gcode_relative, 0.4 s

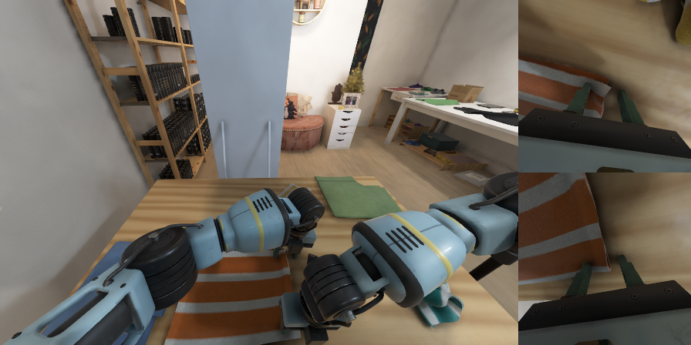R 329 -96 297, 0 14 -99, -1 -99 -14, 50. L 504 -100 297, 1 15 -99, -3 -99 -15, 50. Base. Head -3 34. Camera 210 -4 807, 82 -4 -57, -5 -100 0

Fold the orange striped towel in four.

T1 G91 G1 X0.3 Y4.5 Z0.1 A2.2 B0.3 C0.0 S36.6
T2 G91 G1 X-0.3 Y4.2 Z0.0 A2.1 B-0.2 C0.0 S36.6
